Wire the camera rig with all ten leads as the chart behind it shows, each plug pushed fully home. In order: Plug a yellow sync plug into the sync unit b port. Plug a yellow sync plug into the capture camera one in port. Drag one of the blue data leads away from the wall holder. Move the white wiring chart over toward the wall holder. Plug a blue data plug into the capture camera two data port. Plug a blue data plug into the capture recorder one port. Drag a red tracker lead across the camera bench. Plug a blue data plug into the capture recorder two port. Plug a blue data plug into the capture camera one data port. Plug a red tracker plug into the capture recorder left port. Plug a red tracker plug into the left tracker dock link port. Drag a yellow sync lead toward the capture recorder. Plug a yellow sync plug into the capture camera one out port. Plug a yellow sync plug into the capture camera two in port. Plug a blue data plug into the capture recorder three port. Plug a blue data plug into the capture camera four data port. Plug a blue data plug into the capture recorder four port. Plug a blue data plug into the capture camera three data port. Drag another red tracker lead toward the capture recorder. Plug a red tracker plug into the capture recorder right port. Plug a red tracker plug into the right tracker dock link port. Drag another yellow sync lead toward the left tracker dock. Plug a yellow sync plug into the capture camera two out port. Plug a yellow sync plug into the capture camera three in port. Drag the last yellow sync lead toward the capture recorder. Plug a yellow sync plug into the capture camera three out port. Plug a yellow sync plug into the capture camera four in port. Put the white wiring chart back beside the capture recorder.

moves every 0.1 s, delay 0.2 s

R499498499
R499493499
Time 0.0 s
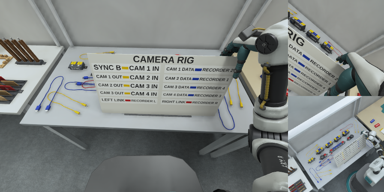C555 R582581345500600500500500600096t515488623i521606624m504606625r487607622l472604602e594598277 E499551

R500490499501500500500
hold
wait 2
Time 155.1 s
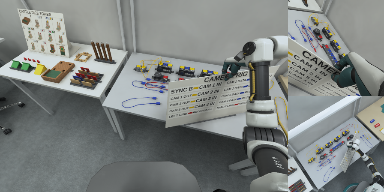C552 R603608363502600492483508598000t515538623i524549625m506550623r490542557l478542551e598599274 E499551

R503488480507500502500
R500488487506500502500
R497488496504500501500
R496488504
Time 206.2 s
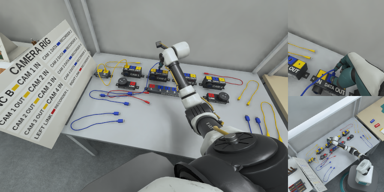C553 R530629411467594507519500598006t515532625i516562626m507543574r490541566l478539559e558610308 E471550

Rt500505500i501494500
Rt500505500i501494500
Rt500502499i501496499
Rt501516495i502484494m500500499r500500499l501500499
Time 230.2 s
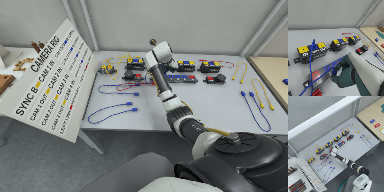C553 R538631400486597519590504544000t515536624i516558626m507545563r490544555l478542550e537614306 E471550

R503502507522526502500
R502506506520522502500
R502509505517517501500
R501510503513512501500
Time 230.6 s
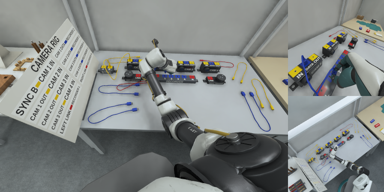C553 R539632404496587548600499510000t515536624i516558626m507545563r490544555l478542550e533616304 E471550

R500507501508507501500
hold
hold
hold
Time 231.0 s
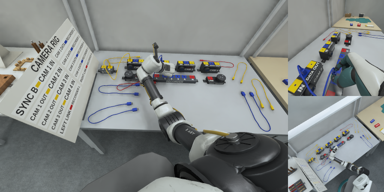C553 R540635406503579561600500495000t515536624i516558626m507545563r490544555l478542550e531617302 E471550

R501503499498499498500
R501509499497499497500
R501511499
R499508499
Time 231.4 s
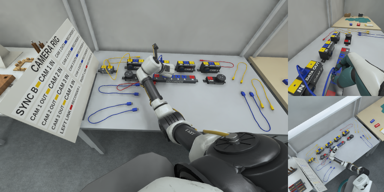C553 R541637406504580560600498496000t515536624i516558626m507545563r490544555l478542550e531617302 E471550

R500506498
R500505498
R500504498
hold
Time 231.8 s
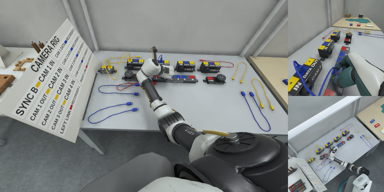C553 R541641406505580559600497496000t515536624i516558626m507545563r490544555l478542550e531618302 E471550

R499501499
R500501499t502515495i503485495
Rt502518493i503482493
Rt502520492i504479491
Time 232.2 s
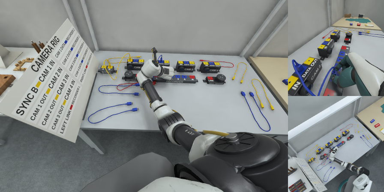C553 R540641406505580559600497496000t516536624i516558626m507545563r490544555l478542550e531618302 E471550

Rt502523491i504476490
Rt502525489i505474488
Rt502526488i505473487
R499501499t502527488i505472486
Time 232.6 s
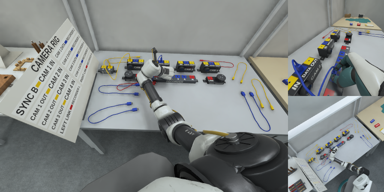C553 R541641406505580559600497496000t517537624i516558626m507545563r490544555l478542550e531618302 E471550

R499503499
R500505498i505471486
R500506498
R500507498
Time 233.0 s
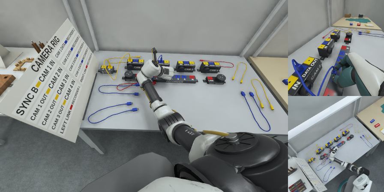C553 R541642407505580560600497496000t517537624i517558626m507545563r490544555l478542550e531618302 E471550

R499508498
hold
hold
hold
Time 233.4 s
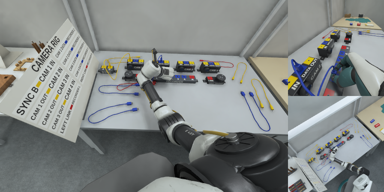C553 R541642407505580560600497496000t517537624i516558626m507545563r490544555l478542550e531618302 E471550

R499509499t502533483i507465481
R499511498t502534482i507464479
R499513498
R499514498i507463478
R499515498
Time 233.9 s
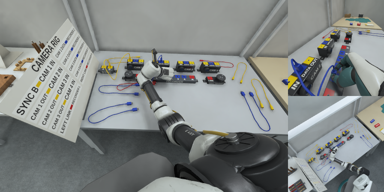C553 R541643407505579561600497496000t518538623i516558626m507545563r490544555l478542550e531618302 E471550

R499515498
hold
hold
R499507499t500518493i503479491
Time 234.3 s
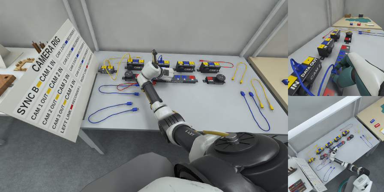C553 R541643407505579561600497496000t519539623i517558626m507545563r490544555l478542550e532618302 E471550

R499500499t499500500i500499500
R499498500t500498500i500502500
R499498500498500500500t499496500i499503500
R499493500495500501500t498493500i499507499m500500502r500499502l500499501
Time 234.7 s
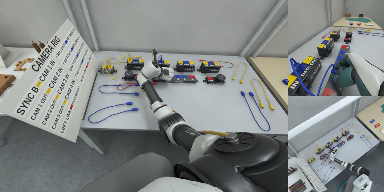C553 R541643407505580560600497496000t520537623i517560626m507545563r490544555l478542550e531618302 E471550

R500488500490500501500t497492501m500497504r500497504l501498505
R500485501487500502500t497495501i499503500m500500505r500499505l500499504
R499486501485500502500i499500500m500500506r500497505l501498504
R499486501485501502500m500500503r500499506l500499504
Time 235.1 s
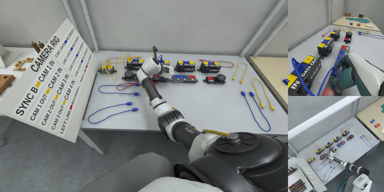C553 R541641406503586550600498496011t517529624i516566626m507543567r490541559l478540554e530615306 E471550

R499487501486501501500t499500500m499500502l501499504
R500491500491500501500m499500502r500500502l500500503
Rr500500501
Rm500500502r500500501
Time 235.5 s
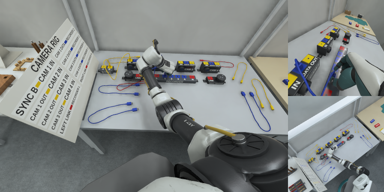C553 R540637407501594534600500496012t515528624i515566626m506544570r490540565l479539559e528608313 E471550

Rm500500502
Rm500500502
R500498500t500504500i501494500m500500502
R500498501
Rt500504500i501494500
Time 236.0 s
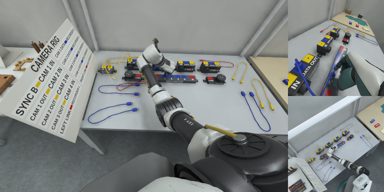C553 R540637407501594534600500496010t515529624i515565626m506543573r490540566l478539559e528608313 E471550

R500498500t499504500i500494500
Rt500504500i500494500
Rt500504500i500494500
Rt500504500i501494499
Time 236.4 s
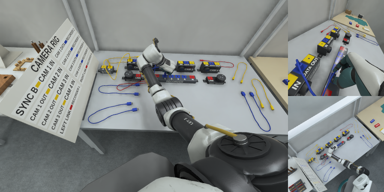C553 R541637407501594534600500496000t515535624i516556626m506543574r490540566l478539559e528607313 E471550

Rt500504500i501496499
R500498498t501507498i502490497
R500499497t502520492i504478491m500500497r500500498l501500498
R499501496t503531485i506467482r500500497
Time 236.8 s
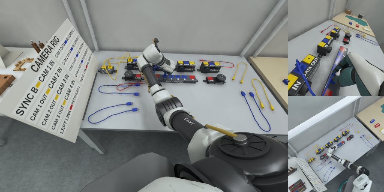C553 R541637407501594534600500496000t515537625i517554626m506543574r490540566l478539559e528607313 E471550

R499504496t504533483i507466480m500500497r500500497l501500497
R499508497m500500497r500500497
R499511498m500500497r500500497l501500498
R499515498i507467481m500500497r500500497l500500498
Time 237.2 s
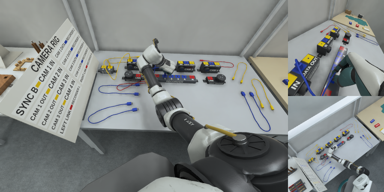C553 R541637407501594535600500496000t516537624i517551625m506543570r490540562l479539556e528608313 E471550

R499518497m500500497r500500497l500500498
R499518497
R499518497m500500497r500501497l500501498
hold
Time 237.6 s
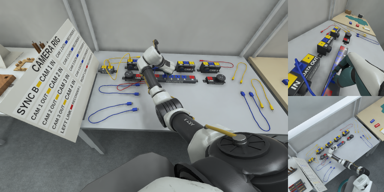C553 R541639408501593536600500496000t516539623i517551625m506543566r491540559l479539554e528608313 E471550

hold
Rt504531485m500501498r499501499l500501499
R499512496
R499505498t502521491i504478489m500500502r500500501l500500501
R499499499t500502498i500500498m500499507r500500504l501499504
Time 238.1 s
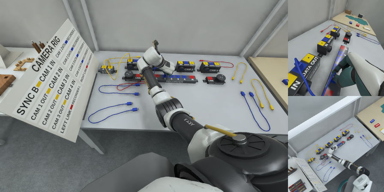C553 R541639408501593536600500496000t516539623i517551625m506544563r490541557l478541552e528608314 E471550

R499498500t499488501i498516500m500498508r500499508l501498506
Rt499486501i498519500m500499507r500499507l500499505
R499497498t500486501i498519500m500500502l500500504
Rt500495500i499507500m500501502r500500502l500500502
